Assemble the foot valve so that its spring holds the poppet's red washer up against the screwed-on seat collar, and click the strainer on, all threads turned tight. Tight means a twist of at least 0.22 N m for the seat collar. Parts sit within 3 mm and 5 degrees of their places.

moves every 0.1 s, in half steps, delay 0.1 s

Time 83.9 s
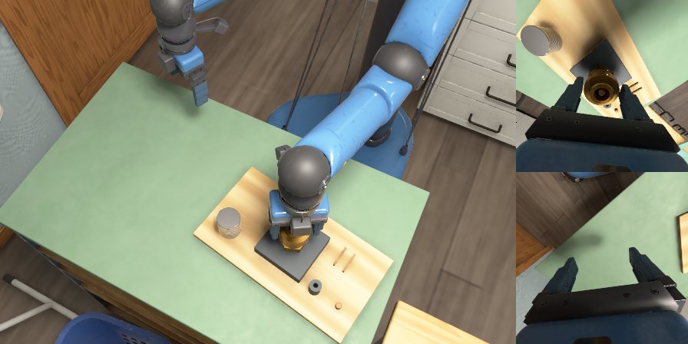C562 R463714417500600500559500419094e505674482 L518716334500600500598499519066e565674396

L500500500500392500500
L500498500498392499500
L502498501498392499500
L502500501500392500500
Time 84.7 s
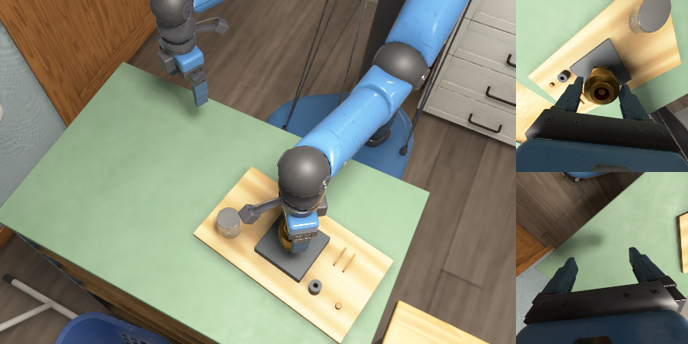C562 R463714417500600500559500419094e505674482 L518716334500600501479499598066e565674396

L500500500500478500500
hold
hold
L499498502498500499485
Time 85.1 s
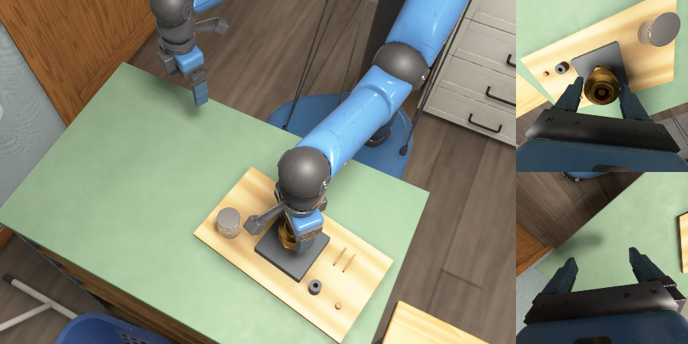C562 R463714417500600500559500419094e505674482 L518716334500600501463499593066e565674396

hold
L502500501
hold
hold
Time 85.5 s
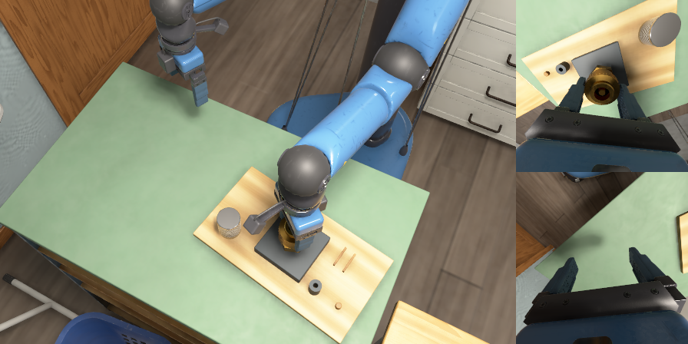C562 R463714416500600500559500419094e505674482 L518716334500600500463500593059e565674396

hold
L499500502502514501500
L499500502502538501490
L499500502502566501500
L501500502502590501500
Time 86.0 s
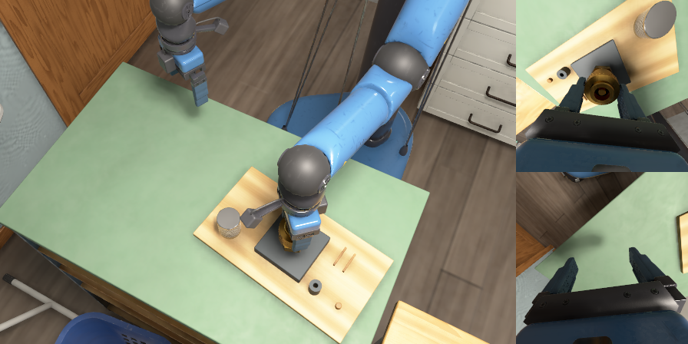C562 R463714417500600500559500419094e505674482 L518716334500600500482500598059e565674396

L501500502502604501500
L501500502502608501500
L501500502502610501500
L501500502502610499500
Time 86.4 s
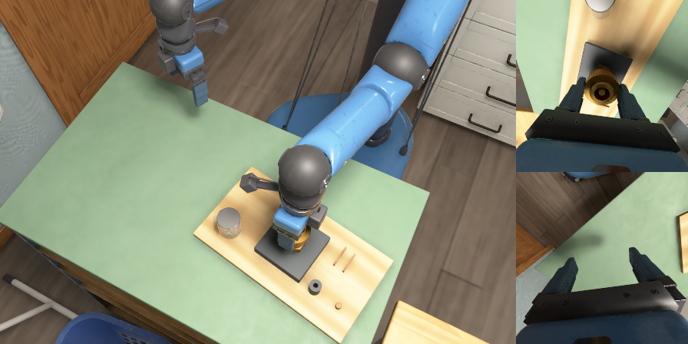C562 R463714416500600500559500419094e505674482 L518716334500600499558500582059e566674396

L501500502502608499500
L501500502502608499500
L501500502501608498500
L501500502501608498500
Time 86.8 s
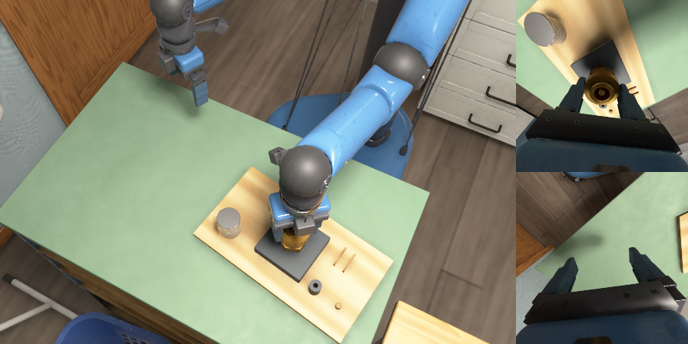C562 R463714416500600500559500419094e505674482 L518716334500600500600501502059e566674396

L501500502501608498500
L501500502501610498500
L501500502501610498500
L501500502501608498500
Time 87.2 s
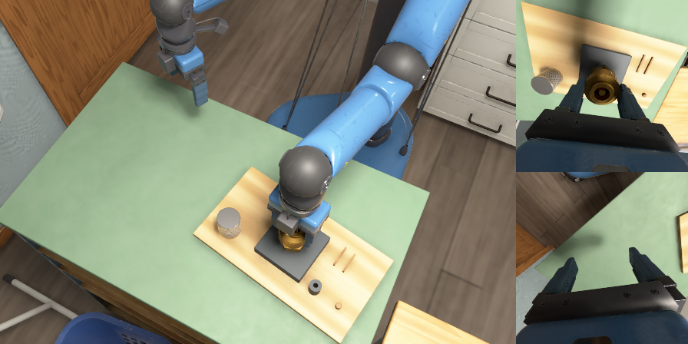C562 R463714416500600500559500419094e505674482 L518717334499600500575501434059e566674396

L501500502501608498500
L501500502501608498500
L501500502499608498500
L501500502498608499500
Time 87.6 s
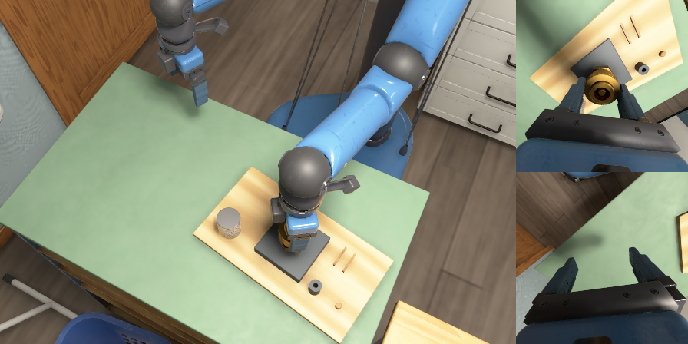C562 R463714416500600500559500419094e505674482 L518717334500600501502501400059e566674396

L501500502500608500500
L501500502500610500500
L501500502500610500500
L501500502500608500500
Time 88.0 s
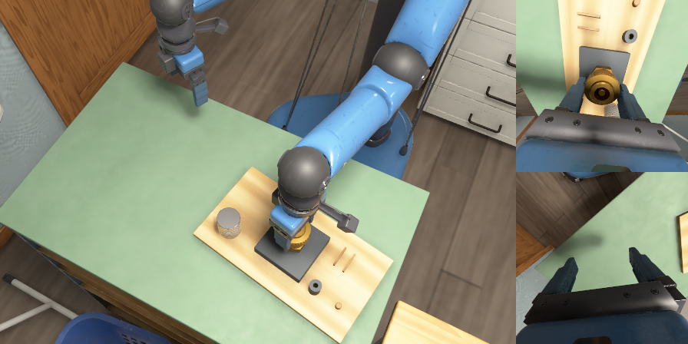C562 R463714416500600500559500419094e505674482 L518717334500600500427501432059e565674396

L501500502500596500500
L501500502500578500500
L501500502500550500510
L501500502500522500508
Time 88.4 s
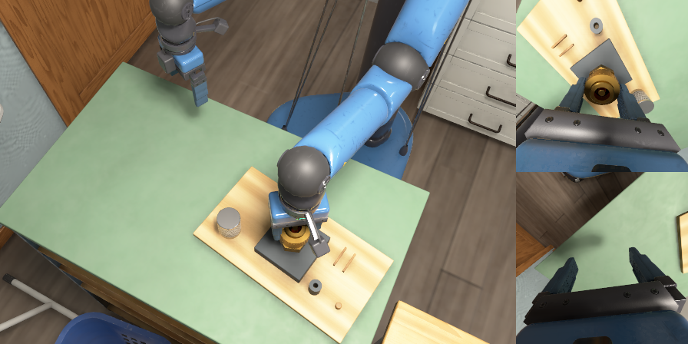C562 R463714416500600500559500419094e505674482 L518717334500600500400501491059e565674396

hold
hold
L500498500
hold
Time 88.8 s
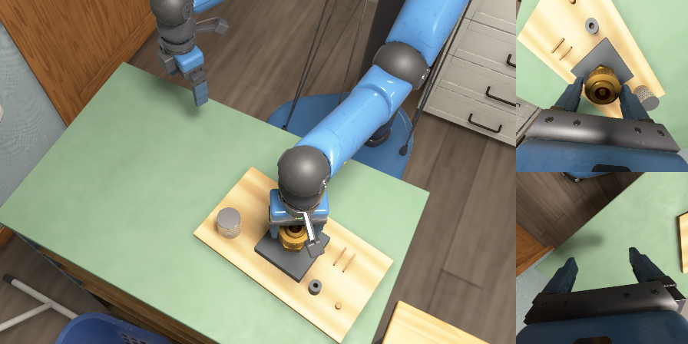C562 R463714417500600500559500419094e505674482 L518717334501600500400501496067e566674396

hold
hold
L500498500500474500500
L500498500500446500500
L500500500500420500500
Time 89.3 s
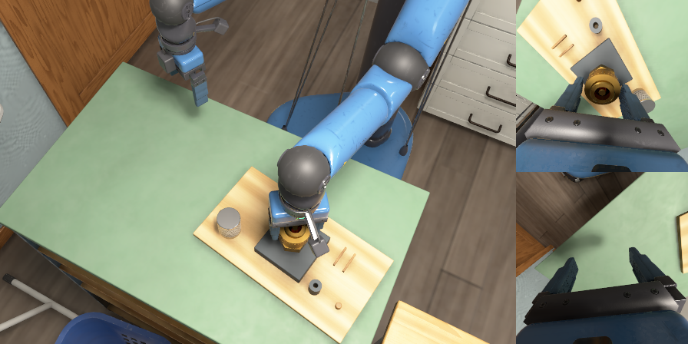C562 R463714417500600500559500419094e505674482 L518717334501600500403501476067e565674396

L500500500500402500500
L500500500500394500500
L500500500500392500500
L502500501500390500500
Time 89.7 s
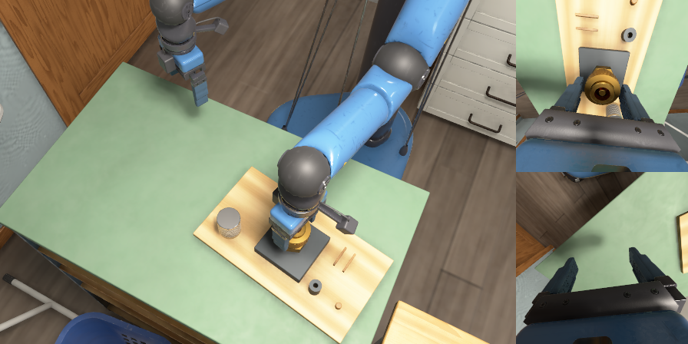C562 R463714417500600500559500419094e505674482 L518717334500600500440501420067e565674396

L502498501500390500500
L500498500500392500500
L500500500500392500500
L499500502500392500500
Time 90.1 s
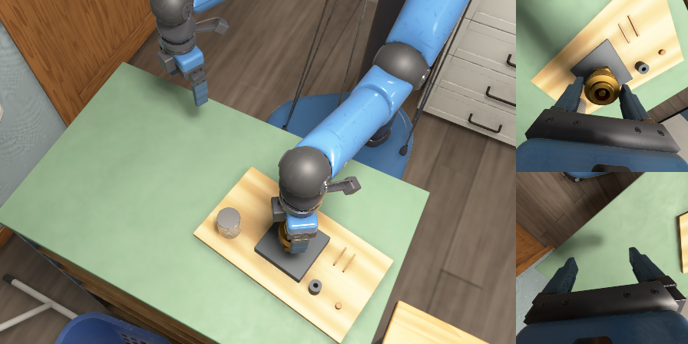C562 R463714417500600500559500419094e505674482 L518717334500600500520500402067e566674396

L499500502500392500500
L500498500500392500500
L500498500500392500500
L500498500500392500500
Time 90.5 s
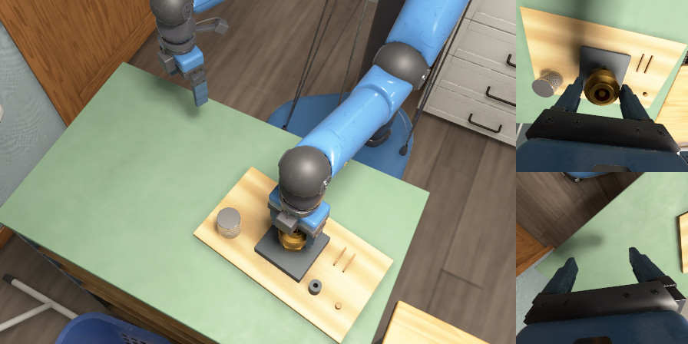C562 R463714417500600500559500419094e505674482 L518717334500600500586500448067e566674396

L500500500500392500500
L500500500500390500500
L500500500500390500500
L500500500500392500500
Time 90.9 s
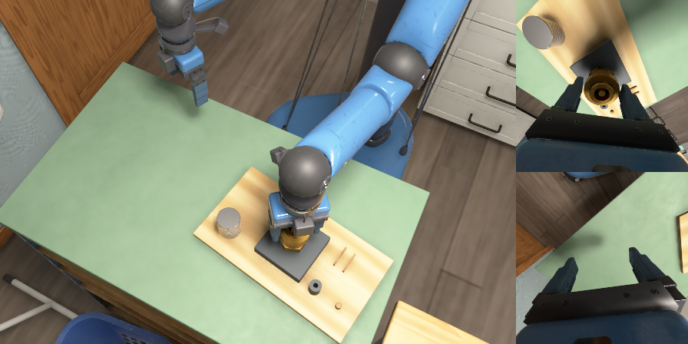C562 R463714417500600500559500419094e505674482 L518717334500600500596500529067e566674396

L502498501500392500500
L502498501500392500500
L500500500500392500500
L499500502500390500500
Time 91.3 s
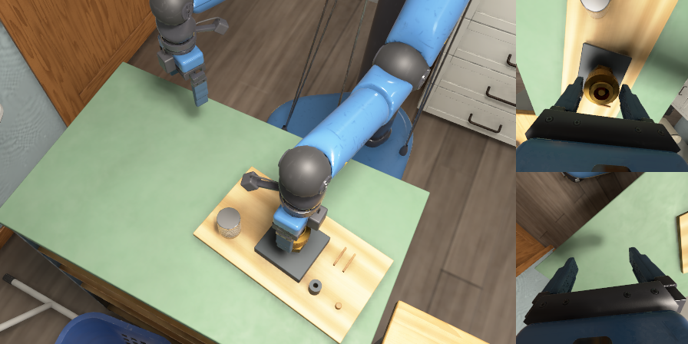C562 R463714417500600500559500419094e505674482 L518717334500600500543500590067e566674396

L499500502500394500500
L500500500500414500500
L500498500500436500500
L500498500500464500500
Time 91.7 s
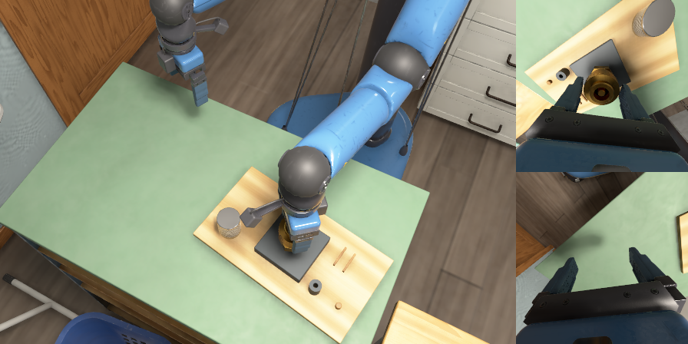C562 R463714417500600500559500419094e505674482 L518717334500600500473500596067e566674396

hold
hold
L502500501500500500485
hold
hold
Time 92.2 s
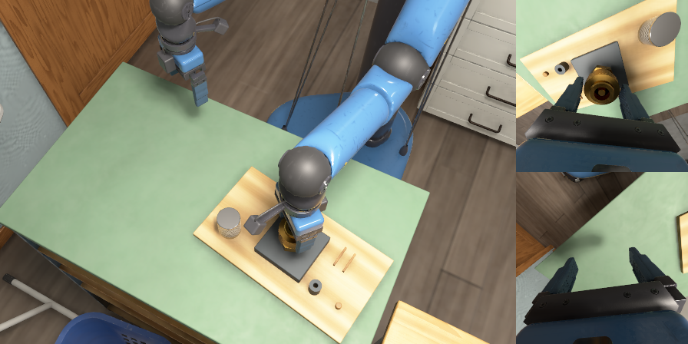C562 R463714417500600500559500419094e505674482 L518717334500600500463500593067e566674396

hold
hold
hold
L499498502500506500500
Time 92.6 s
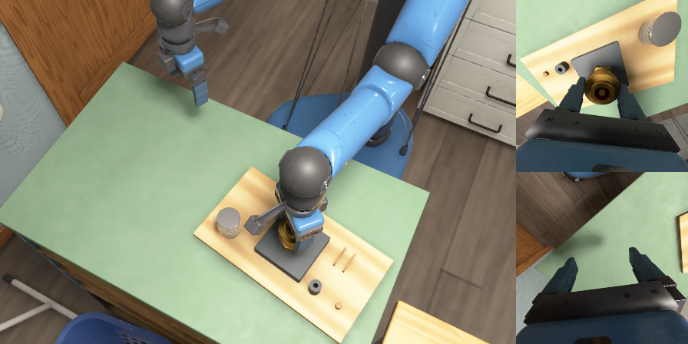C562 R463714417500600500559500419094e505674482 L518717334500600500463500593059e566674396

L499500502500526500490
L499500502500552500500
L499500502500578500500
L499500502500598500500
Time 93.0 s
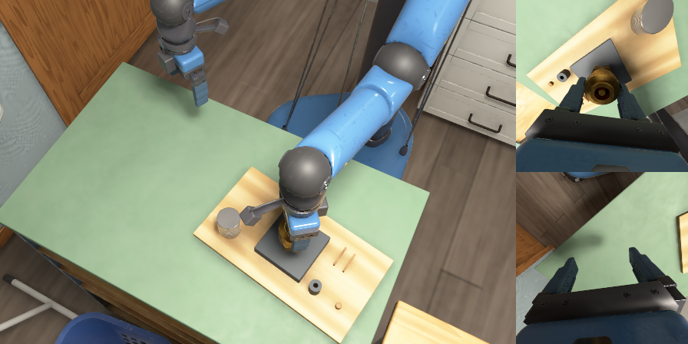C562 R463714416500600500559500419094e505674482 L518717334500600500491500600059e566674396

L499500502500608500500
L499500502500610500500
L499500502500610500500
L499500502500608500500
